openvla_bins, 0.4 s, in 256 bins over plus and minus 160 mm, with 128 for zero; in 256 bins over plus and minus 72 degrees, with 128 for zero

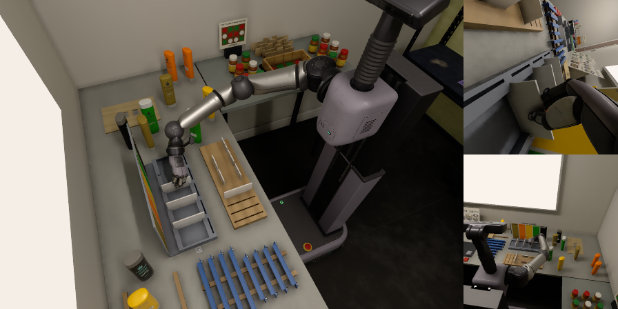R -205 107 1070, -33 73 59, 49 67 -56, 0, tips 12 32 104, 20 44 105, 5 43 105, -9 36 47. Base. Camera 955, 1 -60 -80

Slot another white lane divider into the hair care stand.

128 128 128 128 128 128 30 129 117 130 129 137 129 128 137 130 128 128 129 128 128 128
